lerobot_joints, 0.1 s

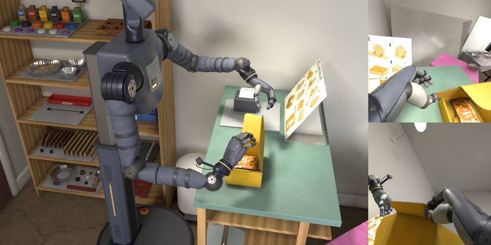R joints 3 5 -3 88 134 -60 -105, 513 -66 1062, 50 86 -7, 11 1 99, 0, tips 21 46 122, 20 58 127, 5 57 127, -14 52 122, -27 50 109. L joints 16 50 -17 112 60 -51 52, 544 213 1056, 11 -70 -71, -99 -16 0, 23, tips 15 -28 124, 21 -66 125, 4 -66 125, -12 -67 122, -27 -69 109. Torso joints 810. Base. Camera 648 -1350 1951, -25 81 -54, 96 28 -2
{"right_j1.pos": 3.3, "right_j2.pos": 5.2, "right_j3.pos": -2.5, "right_j4.pos": 88.0, "right_j5.pos": 133.6, "right_j6.pos": -59.7, "right_j7.pos": -104.5, "right_grip.pos": 0, "right_thumb_x.pos": 21.3, "right_thumb_y.pos": 46.4, "right_thumb_z.pos": 122.1, "right_index_x.pos": 20.2, "right_index_y.pos": 58.3, "right_index_z.pos": 126.7, "right_middle_x.pos": 4.5, "right_middle_y.pos": 57.1, "right_middle_z.pos": 127.3, "right_ring_x.pos": -13.7, "right_ring_y.pos": 52.3, "right_ring_z.pos": 122.2, "right_little_x.pos": -27.2, "right_little_y.pos": 49.9, "right_little_z.pos": 109.4, "left_j1.pos": 16.0, "left_j2.pos": 49.9, "left_j3.pos": -17.0, "left_j4.pos": 112.2, "left_j5.pos": 60.4, "left_j6.pos": -50.7, "left_j7.pos": 52.4, "left_grip.pos": 24, "left_thumb_x.pos": 15.1, "left_thumb_y.pos": -28.0, "left_thumb_z.pos": 123.9, "left_index_x.pos": 21.0, "left_index_y.pos": -65.7, "left_index_z.pos": 125.1, "left_middle_x.pos": 4.2, "left_middle_y.pos": -66.5, "left_middle_z.pos": 124.8, "left_ring_x.pos": -12.5, "left_ring_y.pos": -67.3, "left_ring_z.pos": 121.5, "left_little_x.pos": -27.5, "left_little_y.pos": -68.8, "left_little_z.pos": 109.5, "t1.pos": 810.0, "forward.pos": 0.0, "left.pos": 0.0, "turn_left.pos": 0.0}

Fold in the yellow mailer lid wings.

{"right_j1.pos": 7.5, "right_j2.pos": 2.7, "right_j3.pos": -0.8, "right_j4.pos": 76.2, "right_j5.pos": 136.3, "right_j6.pos": -72.3, "right_j7.pos": -115.9, "right_grip.pos": 0, "right_thumb_x.pos": 18.5, "right_thumb_y.pos": 65.0, "right_thumb_z.pos": 111.8, "right_index_x.pos": 20.2, "right_index_y.pos": 40.7, "right_index_z.pos": 119.7, "right_middle_x.pos": 4.9, "right_middle_y.pos": 44.8, "right_middle_z.pos": 121.7, "right_ring_x.pos": -12.2, "right_ring_y.pos": 46.4, "right_ring_z.pos": 120.0, "right_little_x.pos": -27.1, "right_little_y.pos": 49.9, "right_little_z.pos": 109.4, "left_j1.pos": 16.5, "left_j2.pos": 49.7, "left_j3.pos": -17.3, "left_j4.pos": 111.7, "left_j5.pos": 60.5, "left_j6.pos": -50.9, "left_j7.pos": 52.1, "left_grip.pos": 24, "left_thumb_x.pos": 15.2, "left_thumb_y.pos": -27.7, "left_thumb_z.pos": 124.0, "left_index_x.pos": 21.0, "left_index_y.pos": -65.8, "left_index_z.pos": 125.1, "left_middle_x.pos": 4.2, "left_middle_y.pos": -66.7, "left_middle_z.pos": 125.1, "left_ring_x.pos": -12.5, "left_ring_y.pos": -67.2, "left_ring_z.pos": 121.6, "left_little_x.pos": -27.5, "left_little_y.pos": -68.5, "left_little_z.pos": 109.5, "t1.pos": 809.8, "forward.pos": 0.0, "left.pos": 0.0, "turn_left.pos": 0.0}
